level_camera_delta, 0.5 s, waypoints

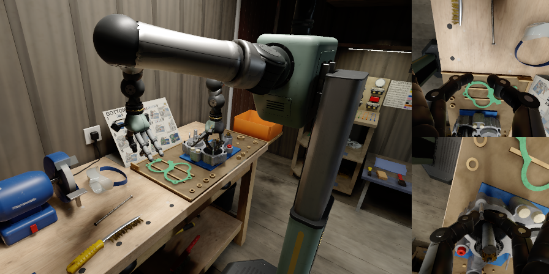R 60 500 1011, 1 100 0, -98 1 21, 2, tips 0 -9 145, 23 102 129, 0 11 145, -23 102 129. L -234 401 764, 0 100 0, -79 0 61, 21, tips 0 20 145, 23 -101 131, 0 -18 146, -23 -102 129. Base. Camera 632, 2 40 92, 100 -4 0

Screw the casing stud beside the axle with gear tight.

R498501499500448500502t500499500i500499501m500501500r500499501 L499501500500500500501t500500500i500498498m500500500r500500500 B500500500
